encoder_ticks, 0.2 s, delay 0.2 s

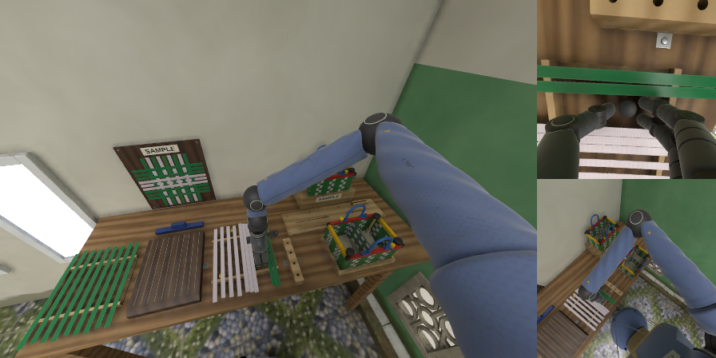R joints 90 10 -121 113 -61 -11 -5, 547 57 27, -1 0 -100, -97 -25 1, 36, tips 0 -30 177, 15 29 178, -15 28 178. Torso joints 805. Base. Camera 143 0 830, 76 3 -65, 4 -100 0
3077,2166,670,3336,1356,1921,1994,36,0,-30,177,15,29,178,-15,28,178,805,0,0,2048

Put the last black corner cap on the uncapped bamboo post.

3072,2166,666,3332,1359,1916,1990,36,0,-30,177,15,28,178,-15,28,179,805,0,0,2048
